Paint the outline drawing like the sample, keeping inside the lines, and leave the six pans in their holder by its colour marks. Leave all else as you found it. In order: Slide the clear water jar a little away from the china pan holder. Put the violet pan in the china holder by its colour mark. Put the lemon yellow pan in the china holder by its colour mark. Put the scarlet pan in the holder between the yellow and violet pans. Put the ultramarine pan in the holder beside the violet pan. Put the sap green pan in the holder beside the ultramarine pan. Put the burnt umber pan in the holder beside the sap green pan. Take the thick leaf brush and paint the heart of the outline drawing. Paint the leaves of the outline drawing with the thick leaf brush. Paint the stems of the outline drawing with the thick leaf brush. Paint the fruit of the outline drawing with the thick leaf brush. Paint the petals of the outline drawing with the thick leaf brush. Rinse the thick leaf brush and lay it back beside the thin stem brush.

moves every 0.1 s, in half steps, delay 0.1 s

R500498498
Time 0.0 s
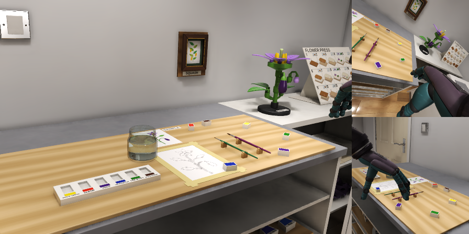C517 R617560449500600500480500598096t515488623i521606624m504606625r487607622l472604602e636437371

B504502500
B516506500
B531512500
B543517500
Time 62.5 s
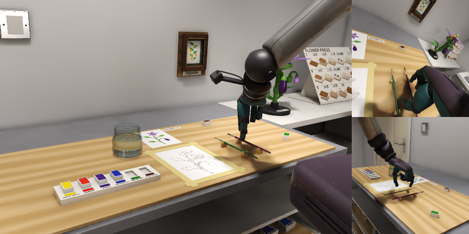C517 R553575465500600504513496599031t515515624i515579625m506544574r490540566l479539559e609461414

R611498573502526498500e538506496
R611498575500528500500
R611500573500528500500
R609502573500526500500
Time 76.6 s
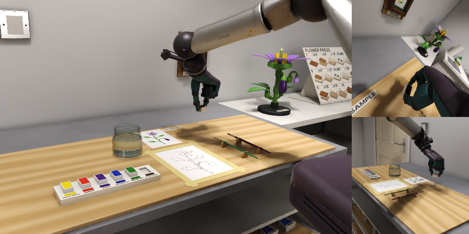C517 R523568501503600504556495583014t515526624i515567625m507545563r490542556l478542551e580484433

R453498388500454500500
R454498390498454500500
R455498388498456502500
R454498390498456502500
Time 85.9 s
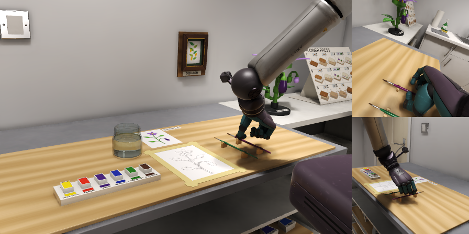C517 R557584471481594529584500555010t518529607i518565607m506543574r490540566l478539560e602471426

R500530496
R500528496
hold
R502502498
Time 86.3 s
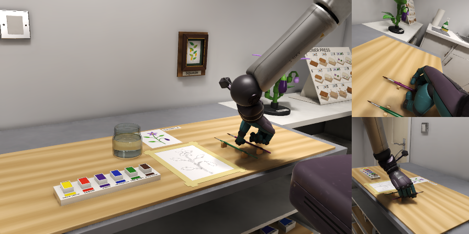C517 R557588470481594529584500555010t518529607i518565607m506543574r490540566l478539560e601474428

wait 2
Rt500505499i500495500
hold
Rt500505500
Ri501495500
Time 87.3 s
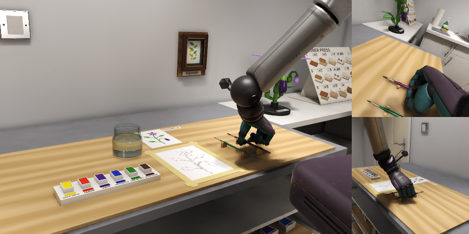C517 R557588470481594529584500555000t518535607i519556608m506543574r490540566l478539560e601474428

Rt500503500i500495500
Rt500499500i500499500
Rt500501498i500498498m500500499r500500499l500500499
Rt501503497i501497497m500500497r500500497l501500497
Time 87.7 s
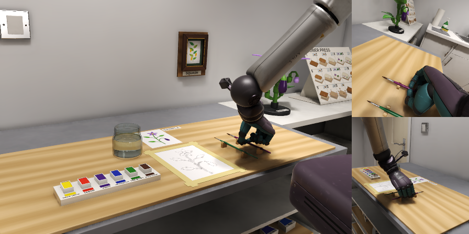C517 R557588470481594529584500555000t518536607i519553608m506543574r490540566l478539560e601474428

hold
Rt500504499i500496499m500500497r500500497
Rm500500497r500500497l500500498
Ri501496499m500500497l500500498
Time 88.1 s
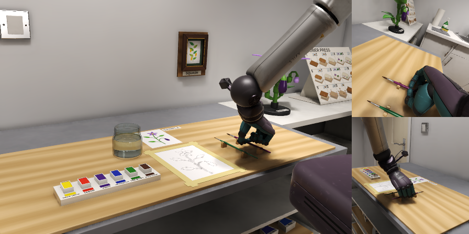C517 R557588470481594529584500555000t518537606i519553607m506543571r490540563l479539557e601474428

Ri501496498m500500497r500500497l500500498
Rm500500497r500500497l500501498
hold
Rm500501498r500501498l500501498
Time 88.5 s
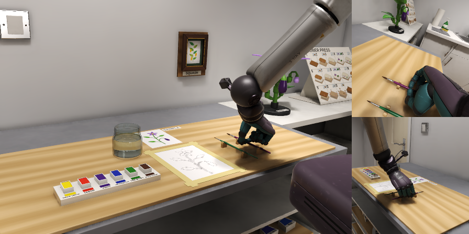C517 R557588470481594529584500555000t518537606i519552608m506543567r490540560l479540555e601474428

hold
R500500498
Rm500500499r499502499
hold
hold
Rl501499500
hold
hold
hold
Rl501500501
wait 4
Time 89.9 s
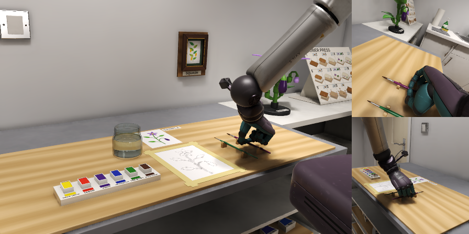C517 R557588470481594529584500555000t518537606i519552608m507544565r490542558l479540553e601474428

R500480498
R498458498500498498500
R488442498500492492500
R476442499499482484500
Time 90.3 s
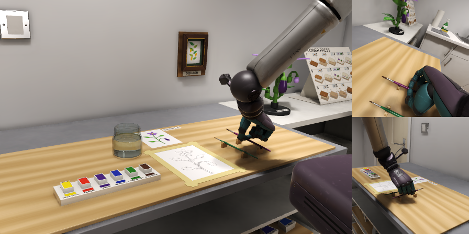C517 R557584470482594528583500555000t518537606i519552608m507544565r490542558l479540553e601472426

R462452498497474478500
R456464498497470474500
R452470498497468472500e468500501
R452472496497466470500e468504503
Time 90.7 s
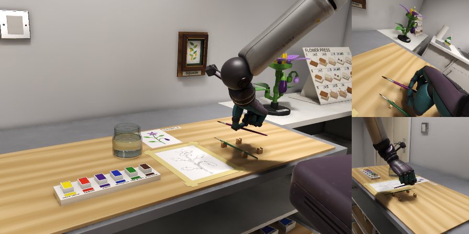C517 R550576470491597525573490568000t518537607i519553608m507544565r490542558l479540553e598468423

R452472496497466470500
R452472496497466470500
R452472496497466472500
R452472496497466472500
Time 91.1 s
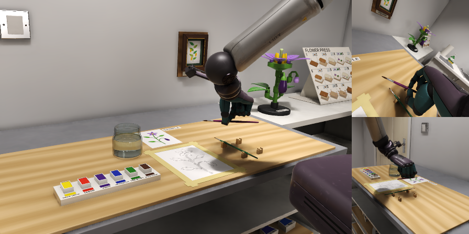C517 R540571469506597522551478583000t518537607i519552608m507544565r490542558l479540553e591468422

R452472496497466472500
R450472496497466470500
R450472496497466470500
R452474494497466472500
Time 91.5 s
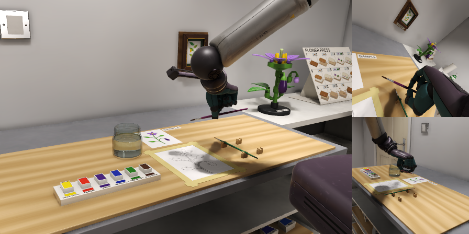C517 R533566469518596522531473591000t518537607i519553608m507544565r490542558l479540553e586468422

R454474494497468472500
R454472494495468472500
R452472496495466472500
R452474494497466472500
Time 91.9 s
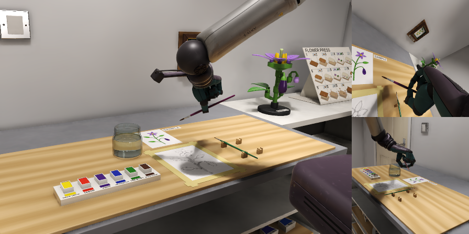C517 R523561468532591525503473596000t518537607i519552608m507544565r490542558l479540553e580468420

R452474494497466472500
R452474494497466470500
R454474494497466470500
R454474494497466472500
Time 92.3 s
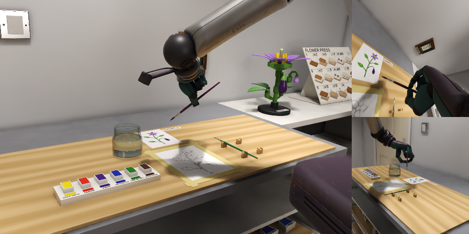C517 R515556468543585531477477595000t518537607i519553608m507544565r490542558l479540553e575468419

R454474494497466472500
R454472494497466472500
R454474492497466470500
R454474492497466472500
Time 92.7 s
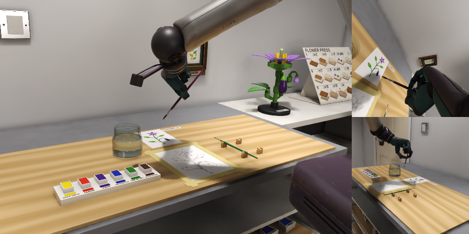C517 R506551467550577539454485588000t518537607i519553608m507544565r490542558l479540553e572469418

R450474492495466472500
R446476488495468472500e476514503
R433484477497474478500
R421494467499480484500
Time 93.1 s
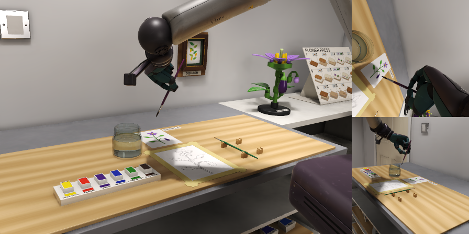C517 R496547466554569548436497577000t518537607i519553608m507544565r490542558l479540553e567471417

R422502461
R431506463
R459504474
hold
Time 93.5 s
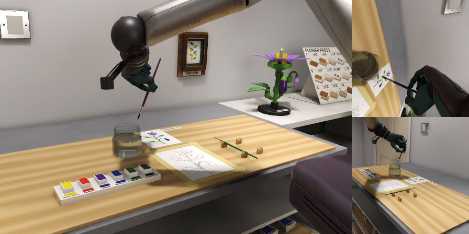C517 R484548460555567550433500574000t518537607i519553608m507544565r490542558l479540553e559475416

hold
hold
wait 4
R502498498500500498500
hold
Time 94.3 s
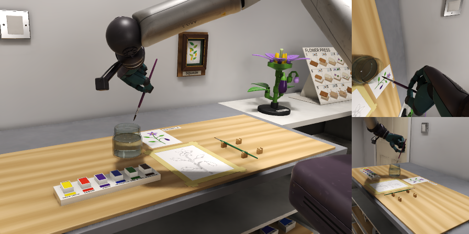C517 R483548459554567550433499574000t518537607i519553608m507544565r490542558l479540553e557476416

R502498498
hold
hold
R496516492
R491538486502500502500
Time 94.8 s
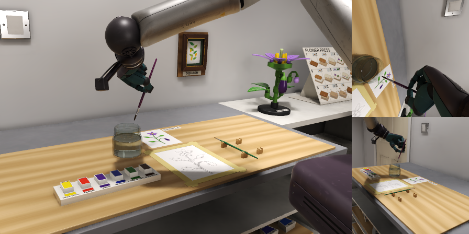C517 R483548459555567550433500574000t518537607i519553608m507544565r490542558l479540553e556477416

R483556479504500502500
R481562477
R481558477504502500500
R485550479
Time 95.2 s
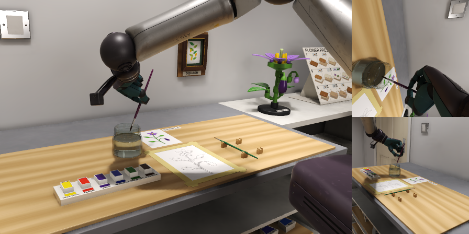C517 R479558456555566551433498574000t518537607i519553608m507544565r490542558l479540553e549482416

R491532486
R500510494
R512476506
R521444515
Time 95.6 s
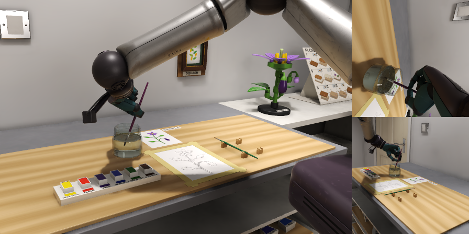C517 R477563454555566551433498575000t518537607i519553608m507544565r490542558l479540553e547484416

R527420521
R527414513
R505432472500500502500
R479462425498502504500
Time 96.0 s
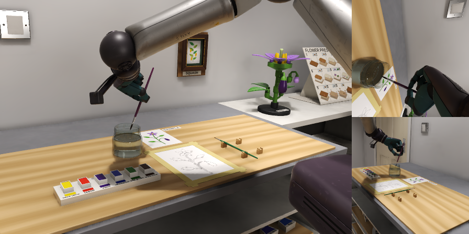C517 R481552457555566551433498575000t518537607i519553608m507544565r490542558l479540553e553478415

R462496392492504512500e467508477
R463522384485508519500
R471538387479510527500
R475548389475512531500
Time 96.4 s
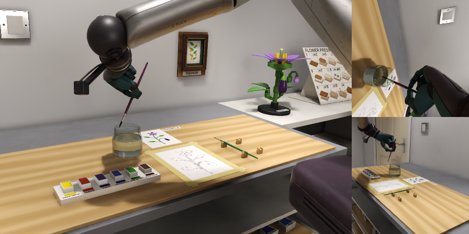C517 R475550439551573546436497577000t518537607i519553608m507544565r490542558l479540553e549478411

R476552391475512533500
R475554389473512535500
R477552389473514535500
R478552395475514533500
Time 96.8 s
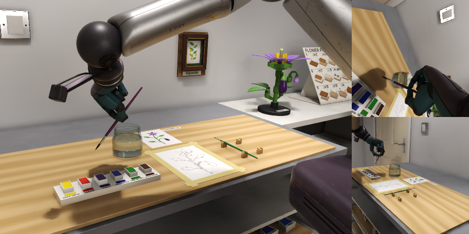C517 R469561419536588529442496582000t518537607i519553608m507544565r490542558l479540553e546480410

R481556415479510527500
R488554441485506519500
R495536468
R501516486496502504500
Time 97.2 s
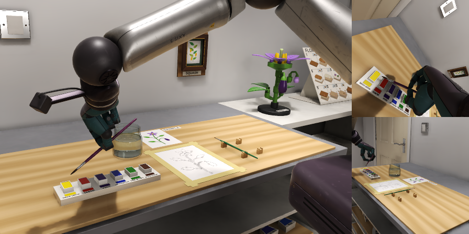C517 R466571404523596516448498585000t518537607i519553608m507544565r490542558l479540553e542484410

hold
hold
hold
R502506498
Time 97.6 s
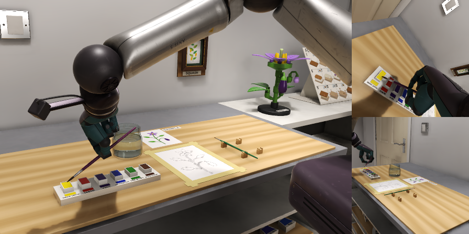C517 R465572403523596515448499586000t518537607i519553608m507544565r490542558l479540553e542484410

R502514498
R504518498
R506518500
R502510506
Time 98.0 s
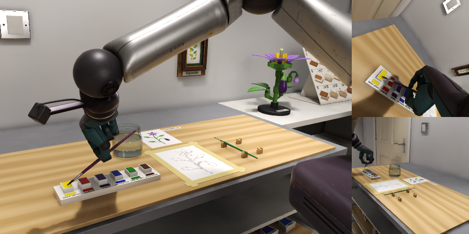C517 R466575403523596515448499586000t518537606i519553608m507544565r490542558l479540553e541486410

R498504512
R491498516
R493498514
R498498504
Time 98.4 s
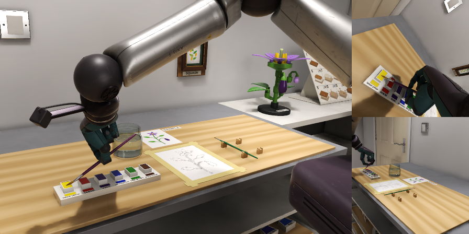C517 R465576405523596515448499586000t518537606i519553608m507544565r490542558l479540553e541486411

R506498492
R511498484
R513496483
R509488486
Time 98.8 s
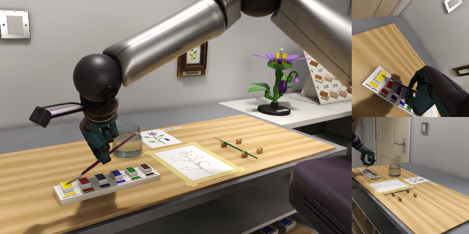C517 R465576405523596515448499586000t518537606i519553608m507544565r490542558l479540553e541486411

R504478492
R516468511e520486511
R533466531
R560476558
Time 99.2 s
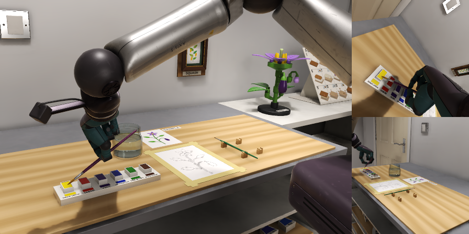C517 R467572404523596515448499586000t518537606i519553608m507544565r490542558l479540553e545483412

R577490575
R588498588
R592500590
R592500590
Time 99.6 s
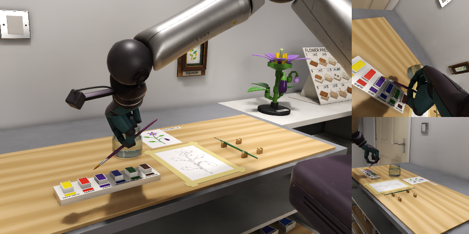C517 R480570418522596515448498586000t518537606i519553608m507544565r490542558l479540553e559477419

R592502590
R590502590
R592500590e591480520
R592500590e591484516
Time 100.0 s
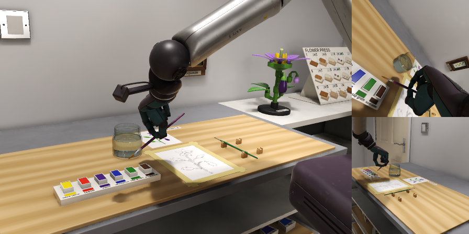C517 R496571435522596515448499586000t518537606i519553608m507544565r490542558l479540553e576472423

R592500590
R592502590
R590502590
R588506588
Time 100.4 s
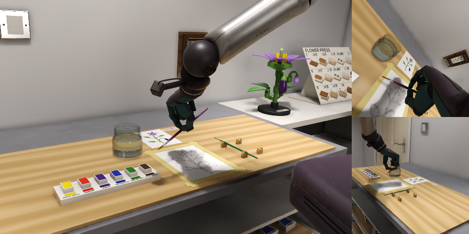C517 R513571451523596515448499586000t518537606i519553608m507544565r490542558l479540553e592469423

R583514581
R562532559e543518518
R537546534
R515538513
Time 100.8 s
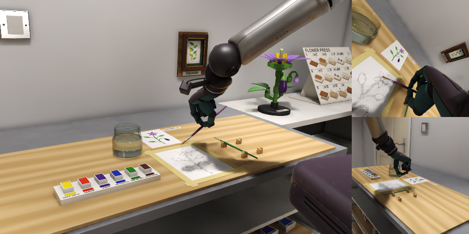C517 R525574464523596515448499586000t518537606i519553608m507544565r490542558l479540553e600469424

R506518502
hold
hold
hold
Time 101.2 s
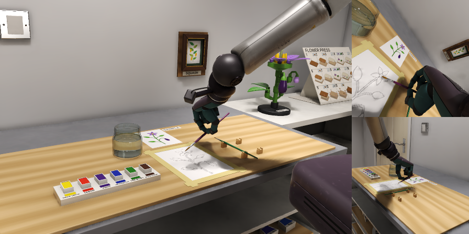C517 R527579466523596515448499586000t518537606i519553608m507544565r490542558l479540553e600472427

R502504500
R500510500
R502512500
R504510502
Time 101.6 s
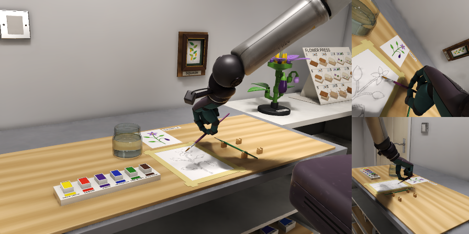C517 R527580466523596515448499586000t518537606i519553608m507544565r490542558l479540553e600473428

R504506506
R502502510
R498498504
R494498496
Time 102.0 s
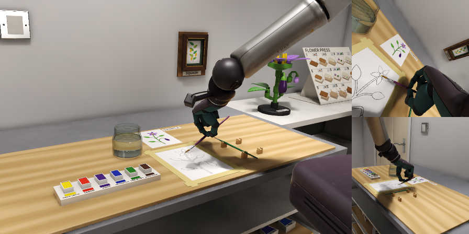C517 R527582467523596515448499586000t518537606i519553608m507544565r490542558l479540553e599474429

R498498488
R504498488
R506498498
R506498510
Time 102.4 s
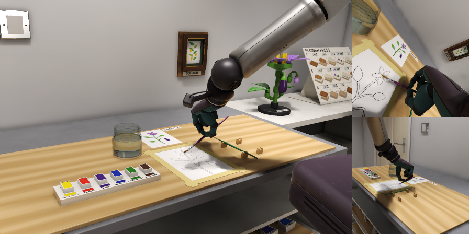C517 R527581466523596515448499586000t518537606i519553608m507544565r490542558l479540553e599474428

R502498506
R502496496
R502484492
R506472496
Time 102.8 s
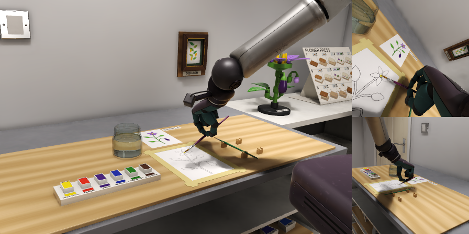C517 R527581467523596515448499586000t518537606i519553608m507544565r490542558l479540553e599473428

R506474500
hold
R502494500
hold
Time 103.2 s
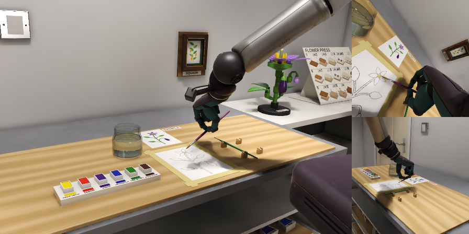C517 R527578467523596515448499586000t518537606i519553608m507544565r490542558l479540553e600471426

hold
R496506494
R492512490
R492516490
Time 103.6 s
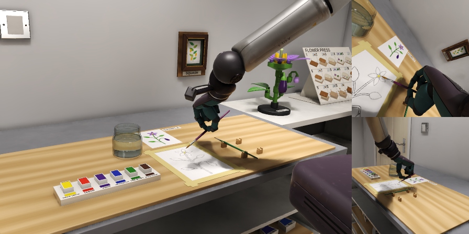C517 R527578467523596515448499586000t518537606i519553608m507544565r490542558l479540553e600471426

R498514494
R502512498
R506510500
R506506498
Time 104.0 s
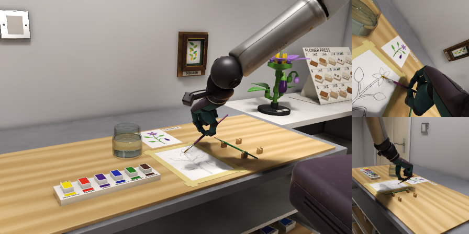C517 R526581466523596515448499586000t518537606i519553608m507544565r490542558l479540553e598473428

R506502498
R508498502
R510498506
R508498512e510506506
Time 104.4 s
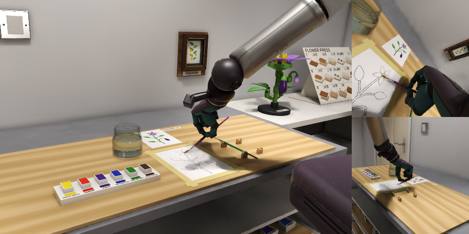C517 R527582466523596515448499586000t518537606i519553608m507544565r490542558l479540553e599473428

R502498512
R494498508
R490498498
R492498490
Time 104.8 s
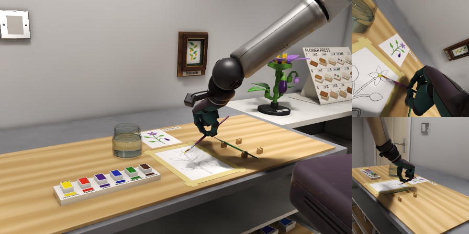C517 R527581468523596515448499586000t518537606i519553608m507544565r490542558l479540553e599475429

R496498488
R502498488
R504498490
R510498496
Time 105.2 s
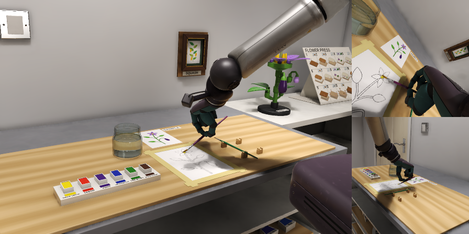C517 R526582466523596515448499586000t518537606i519553608m507544565r490542558l479540553e598474429

R512498502
R510498508
R504498512
R498498506
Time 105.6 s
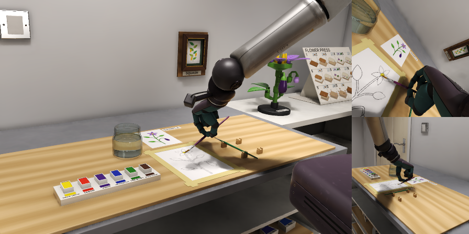C517 R527581467523596515448499586000t518537606i519553608m507544565r490542558l479540553e599474429

R494500494
R497500486
R500498488
R506498500
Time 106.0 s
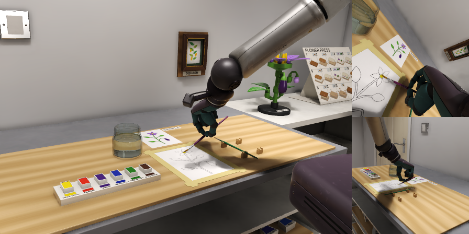C517 R526582466523596515448499586000t518537606i519553608m507544565r490542558l479540553e599474429

R510498510
R506498506
R500496496
R498484492
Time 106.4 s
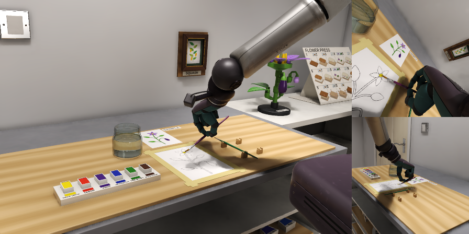C517 R527582468523596515448499586000t518537606i519553608m507544565r490542558l479540553e599474429

R502472496
R506472500
hold
hold
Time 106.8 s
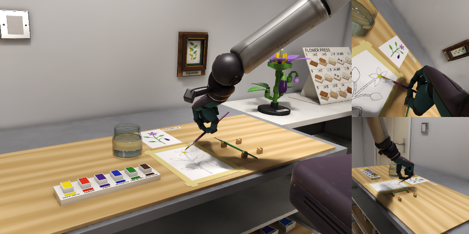C517 R527578467523596515448499586000t518537606i519553608m507544565r490542558l479540553e600471426

hold
hold
hold
R500506492
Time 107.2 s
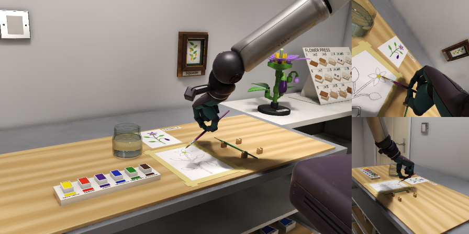C517 R527578467523596515448499586000t518537606i519553608m507544565r490542558l479540553e600471426

R496512488
R498516490
R500514494
R504512498
